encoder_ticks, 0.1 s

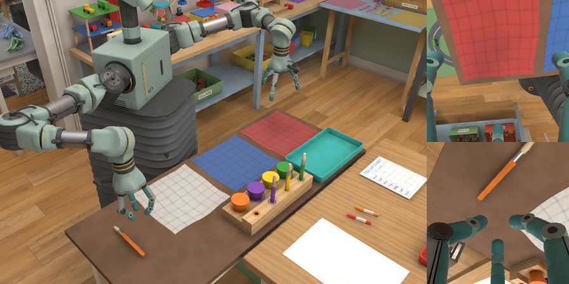R joints 52 102 -53 122 -119 93 96, 317 -519 132, 18 -5 -98, 17 98 -2, 33, tips 0 -24 147, 22 13 147, -22 12 147. L joints 105 42 -95 93 -117 115 -77, 517 231 204, 0 0 -100, 0 -100 0, 142, tips 0 82 147, 71 -41 147, -71 -41 147. Torso joints 262. Base. Camera 869 -1229 1009, -32 74 -59, 92 39 -1
2644,3209,1443,3441,697,3105,3136,33,0,-24,147,22,13,147,-22,12,147,3243,2520,966,3105,721,3362,1172,142,0,82,147,71,-41,147,-71,-41,147,262,0,0,2048

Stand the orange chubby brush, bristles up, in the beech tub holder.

2620,3188,1471,3409,698,3202,3165,33,0,-24,147,22,13,147,-21,12,147,3243,2521,966,3105,721,3362,1172,142,0,82,147,71,-41,147,-71,-41,147,262,0,0,2048
